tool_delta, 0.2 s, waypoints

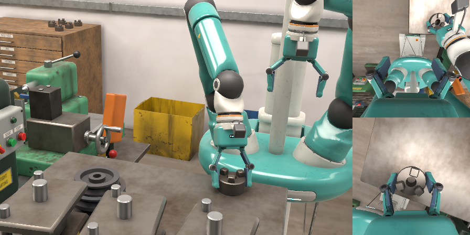R 150 490 919, 6 91 -40, -99 0 -14, 65. L 282 277 962, 0 100 0, -96 0 28, 96. Camera 510, 1 34 94, 100 -4 0

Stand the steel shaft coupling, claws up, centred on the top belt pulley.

R507505485497500503490 L500500500
